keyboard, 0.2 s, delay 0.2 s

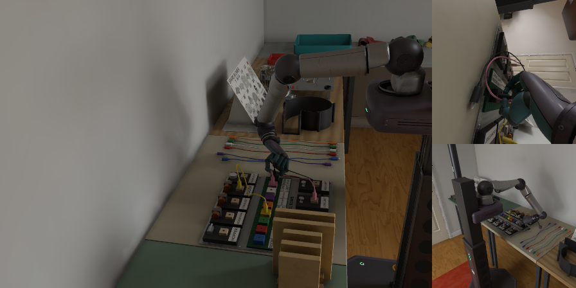R 167 847 1355, -38 70 -60, 78 -11 -62, 1, tips 15 36 105, 18 58 109, 6 45 63, -10 42 56, -22 41 51. Base. Camera 885, -3 46 89, 100 6 0

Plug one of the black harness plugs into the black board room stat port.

> r3 x1
